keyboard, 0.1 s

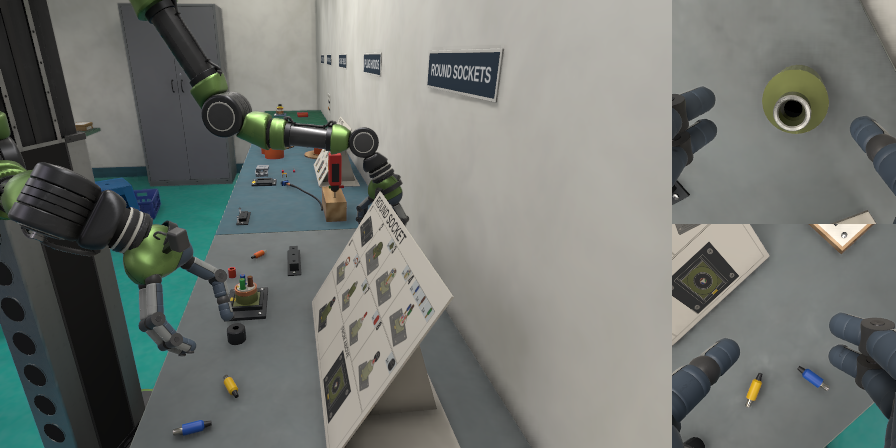R -179 339 478, 51 82 -24, -52 7 -85, 58, tips 0 -38 145, 12 37 147, -12 37 147. L 118 427 1039, -4 98 20, 83 14 -54, 88, tips 0 53 145, 12 -52 146, -12 -52 146. Base. Camera 531, 0 37 93, 100 0 0

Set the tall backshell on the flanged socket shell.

L> f4 x9 thumb 0 -2 0 index 0 3 0 middle 0 2 0
